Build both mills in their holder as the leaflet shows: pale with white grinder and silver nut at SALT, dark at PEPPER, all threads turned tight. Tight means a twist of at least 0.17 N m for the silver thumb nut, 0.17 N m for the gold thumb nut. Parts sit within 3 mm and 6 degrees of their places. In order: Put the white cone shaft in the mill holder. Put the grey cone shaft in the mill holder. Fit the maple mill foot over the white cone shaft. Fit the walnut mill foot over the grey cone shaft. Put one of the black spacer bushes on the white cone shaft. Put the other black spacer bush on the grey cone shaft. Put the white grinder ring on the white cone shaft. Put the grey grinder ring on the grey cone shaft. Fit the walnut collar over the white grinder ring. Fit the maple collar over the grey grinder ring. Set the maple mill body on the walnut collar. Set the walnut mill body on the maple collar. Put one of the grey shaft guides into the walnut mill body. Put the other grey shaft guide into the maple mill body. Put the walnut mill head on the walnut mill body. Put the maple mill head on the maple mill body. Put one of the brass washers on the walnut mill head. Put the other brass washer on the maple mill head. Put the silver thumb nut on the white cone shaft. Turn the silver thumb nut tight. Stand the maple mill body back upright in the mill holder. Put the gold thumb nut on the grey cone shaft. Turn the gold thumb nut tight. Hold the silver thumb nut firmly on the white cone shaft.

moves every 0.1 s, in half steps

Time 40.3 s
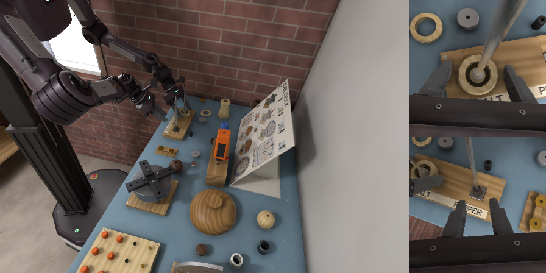C542 R470645438564576512518500402032e431566350 L490661470554579471452500412072e381587514

R495494481500506500500 L485488507
R495490461500514500500 L477478513
R493484432500522500500 L462466519
R491480411500528500500 L450456524500498500494
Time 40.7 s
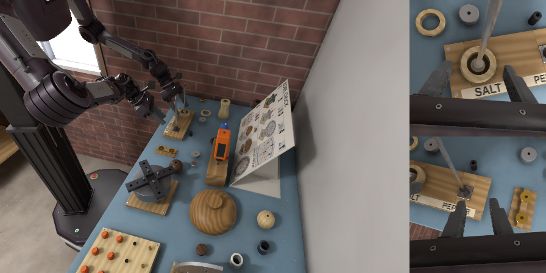C542 R469643429565576506508500400032e430564344 L485657473554579471452500412072e375586518

R490478399500532500500 L442452520500494497500
R489480397500534500500 L437454516498488494500
R488480396500534500500 L430454511497480492500
R488480396500534500500 L425452508495474491493
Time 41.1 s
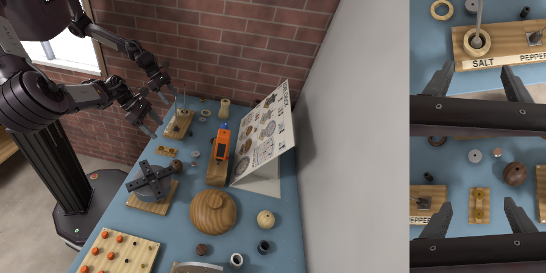C542 R467639406564576489483501401072e425558332 L471646477559577475461501408066e358582524

R489480397498534501500 L421452506496472488500
R489482397498534501500 L421452506496472488500
R488484396500534500500 L424454506496472488500
R489486397500534500500 L431458508499474488500
